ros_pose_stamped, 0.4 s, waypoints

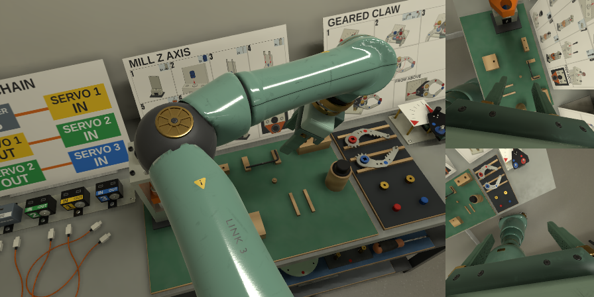R 423 -198 426, 0 0 -100, 0 -100 0, 110. L 509 199 240, 11 38 -92, 95 -30 -1, 52. Base. Camera 137 304 737, 58 5 -82, -2 -100 -7
right_pose: {position: {x: 0.4230, y: -0.1985, z: 0.4265}, orientation: {x: 1.000, y: 0.000, z: -0.001, w: 0.001}}
right_gripper: {position: 0.1100}
left_pose: {position: {x: 0.5088, y: 0.1995, z: 0.2401}, orientation: {x: -0.789, y: -0.580, z: -0.160, w: 0.121}}
left_gripper: {position: 0.0520}
base: {forward: 0.0000, left: 0.0000, turn_left: 0.000}

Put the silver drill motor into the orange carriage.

right_pose: {position: {x: 0.4230, y: -0.1985, z: 0.4263}, orientation: {x: 1.000, y: 0.000, z: -0.001, w: 0.000}}
left_pose: {position: {x: 0.5171, y: 0.0556, z: 0.1553}, orientation: {x: -0.860, y: -0.464, z: -0.184, w: 0.104}}
base: {forward: 0.0000, left: -0.0001, turn_left: 0.000}
